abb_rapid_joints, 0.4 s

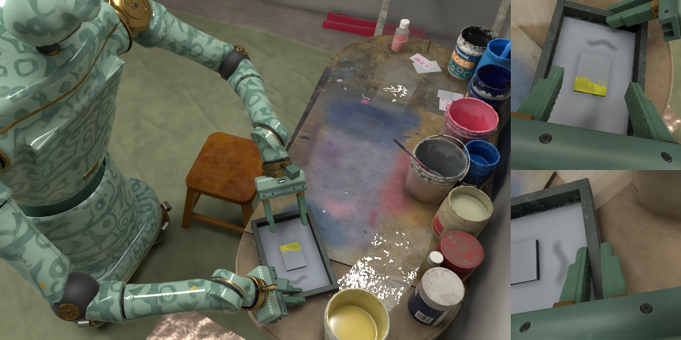R joints 59 11 -39 70 -154 50 -25, 738 -40 19, 57 50 -65, 63 -77 -5, 12. L joints 65 36 -55 101 -146 60 -18, 659 87 89, 47 -53 -71, -78 -63 -4, 66. Torso joints 57. Camera 831 -437 1012, -27 55 -79, 90 43 -1
T_ROB_R: MoveAbsJ [59.2,10.9,-39.0,70.1,-153.6,49.5,-25.1], vmax, fine, tool0;
T_ROB_R: g_MoveTo 12.1;
T_ROB_L: MoveAbsJ [65.4,35.7,-55.1,100.7,-146.1,59.9,-17.8], vmax, fine, tool0;
T_ROB_L: g_MoveTo 65.9;
Set_torso [56.7];

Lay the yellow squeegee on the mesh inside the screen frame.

T_ROB_R: g_MoveTo 0.0;
T_ROB_L: MoveAbsJ [64.5,42.7,-53.0,109.5,-144.0,62.5,-16.7], vmax, fine, tool0;
